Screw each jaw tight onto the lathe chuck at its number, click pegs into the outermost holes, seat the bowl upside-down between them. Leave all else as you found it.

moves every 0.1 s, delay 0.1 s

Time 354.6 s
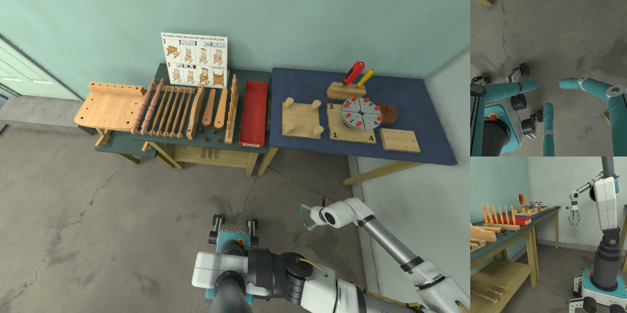C569 R597731251500600499563499422036t500476700i522512700m479512700e633616182

R499526499e490509507
R499526499e490510507
R498525500e489510508
R499525500e488510507
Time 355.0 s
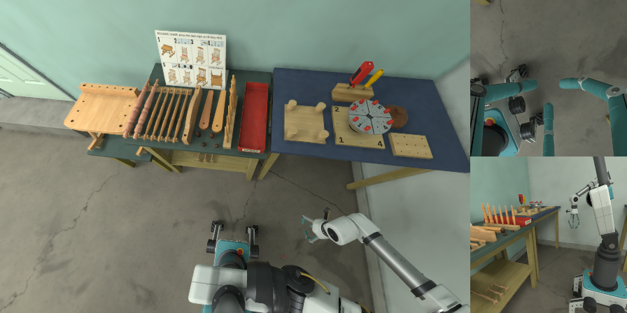C569 R595729237500600499563499422036t500476700i522512700m479512700e628608170

R499526500e488511507
R499527499e487511508
R499527499e487512508
R499527499e487513509
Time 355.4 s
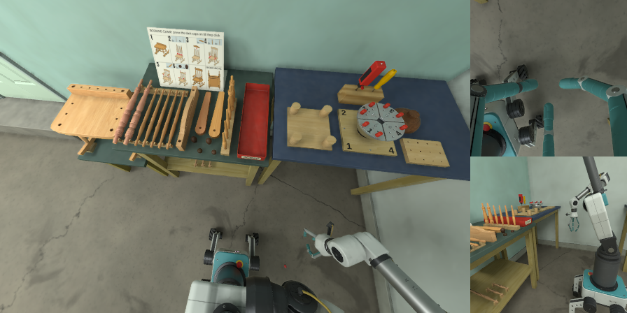C569 R594725222500600499563499422036t500476700i522512700m479512700e623599157

R498529499499500500500e491516513
R499529499497500500500e494518517
R499527499496500501500e494518518
R499521499496500501500e496516516
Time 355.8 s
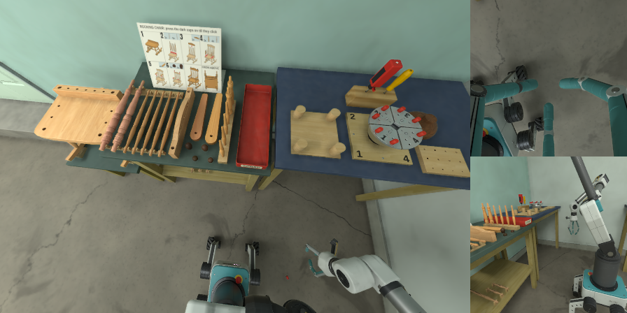C569 R592721206500600498563498422036t500476700i522512700m479512700e618589145

R499515498e498512512
R499507498498500500500e502508508
R499503498
hold
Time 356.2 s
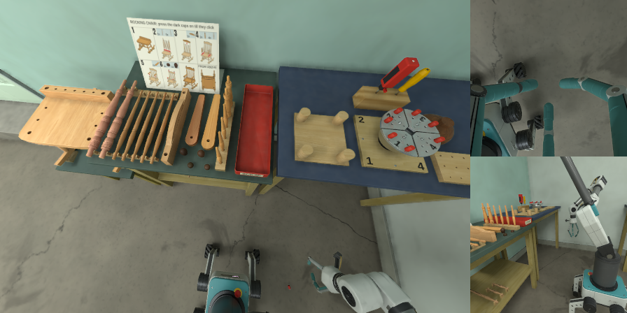C569 R591717195499600494563496422036t500476700i522512700m479512700e614583137

hold
hold
R499505497t500501499i498499499m502499499
R500512494500501500500t500506499i492496498m507496498
